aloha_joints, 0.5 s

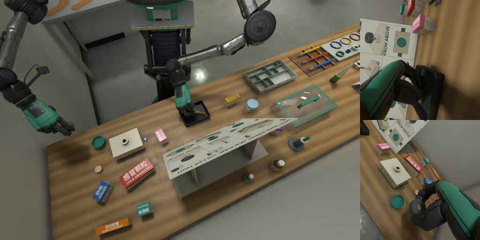R joints 36 65 -40 86 94 -57 -43, 500 -356 972, 0 -1 -100, 69 73 -1, 34, tips 15 22 124, 24 71 125, 6 72 125, -10 43 56, -22 42 51. L joints 58 32 -109 110 8 -92 77, 362 114 838, 8 50 -86, -98 18 1, 5, tips 15 -35 125, 24 -56 126, 6 -56 124, -10 -43 56, -22 -42 51. Torso joints 376. Base. Camera 764 99 1517, -46 -4 -89, 0 100 -4
[1.019, 0.551, -1.909, 1.922, 0.136, -1.608, 1.352, 0.05, 0.015, -0.035, 0.125, 0.024, -0.056, 0.126, 0.006, -0.056, 0.124, -0.010, -0.043, 0.056, -0.022, -0.042, 0.051, 0.627, 1.138, -0.692, 1.494, 1.642, -1.002, -0.754, 0.36, 0.015, 0.022, 0.124, 0.024, 0.071, 0.125, 0.006, 0.072, 0.125, -0.010, 0.043, 0.056, -0.022, 0.042, 0.051, 0.376, 0.000, 0.000, 0.000]

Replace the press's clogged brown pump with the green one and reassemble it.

[1.019, 0.552, -1.909, 1.923, 0.135, -1.606, 1.353, 0.18, 0.015, -0.029, 0.125, 0.024, -0.064, 0.126, 0.006, -0.063, 0.125, -0.010, -0.042, 0.057, -0.021, -0.041, 0.052, 0.628, 1.138, -0.692, 1.494, 1.641, -1.002, -0.754, 0.20, 0.017, 0.044, 0.118, 0.022, 0.058, 0.122, 0.006, 0.062, 0.122, -0.010, 0.043, 0.056, -0.022, 0.042, 0.051, 0.376, 0.000, 0.000, 0.000]
